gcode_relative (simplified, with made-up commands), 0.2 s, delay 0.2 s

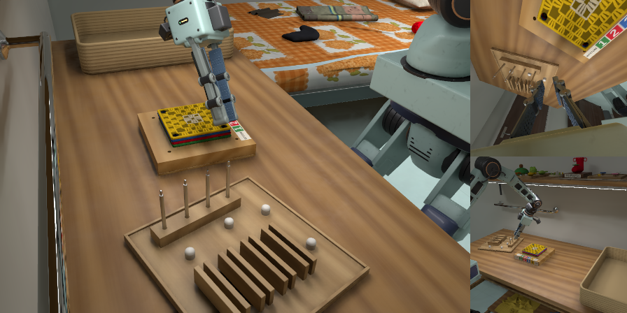R 496 -50 136, -6 54 -84, -78 -55 -30, 24. Camera 763 489 459, -39 -72 -57, -89 46 3

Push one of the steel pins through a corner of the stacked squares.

G91 G1 X2.9 Y16.6 Z0.9 A-3.8 B-3.9 C6.3 S24.0
